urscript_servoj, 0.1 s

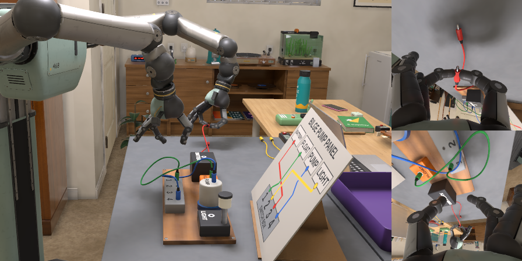R joints 111 40 -112 105 -58 18 -24, 544 -114 159, 5 34 -94, -100 -3 -6, 41, tips 0 -30 145, 23 102 129, 0 29 146, -23 103 129. L joints 102 46 -118 78 -74 36 -67, 540 303 84, -23 -33 -92, 97 -18 -18, 5, tips 0 13 128, 23 -78 145, 0 -10 130, -23 -78 145. Torso joints 697. Base. Camera 953 -1317 551, -26 92 -28, 96 28 3
servoj([1.9291, 0.7001, -1.9498, 1.8362, -1.0076, 0.3194, -0.4108]) # right
rq_move(172) # right
set_thumb([0.000, -0.030, 0.145]) # right
set_index([0.023, 0.102, 0.129]) # right
set_middle([0.000, 0.029, 0.146]) # right
set_ring([-0.023, 0.103, 0.129]) # right
servoj([1.7787, 0.7963, -2.0602, 1.3563, -1.2935, 0.6238, -1.1733]) # left
rq_move(244) # left
set_thumb([0.000, 0.013, 0.128]) # left
set_index([0.023, -0.078, 0.145]) # left
set_middle([0.000, -0.010, 0.130]) # left
set_ring([-0.023, -0.078, 0.145]) # left
set_torso([0.697])
set_base([0.000, 0.000, 0.0000])

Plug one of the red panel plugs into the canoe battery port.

servoj([1.9718, 0.6749, -1.9457, 1.8506, -1.0153, 0.3441, -0.4839]) # right
rq_move(174) # right
set_middle([0.000, 0.029, 0.147]) # right
servoj([1.7580, 0.7474, -2.0242, 1.3264, -1.2913, 0.7503, -1.2454]) # left
rq_move(255) # left
set_thumb([0.000, -0.003, 0.117]) # left
set_middle([0.000, 0.018, 0.107]) # left
set_ring([-0.023, -0.077, 0.145]) # left
set_base([0.000, 0.000, 0.0001])
